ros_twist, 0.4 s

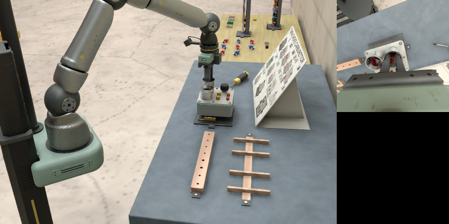R 589 -32 133, 0 0 -100, 77 64 0, 16. Base. Camera -150 -1234 746, 37 80 -47, 90 -44 -4

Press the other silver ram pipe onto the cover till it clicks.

twist: {linear: {x: 0.000, y: -0.001, z: -0.016}, angular: {x: 0.00, y: 0.00, z: 0.00}}
gripper: {position: 0.023}
cmd_vel: {linear: {x: 0.000, y: 0.000}, angular: {z: 0.000}}
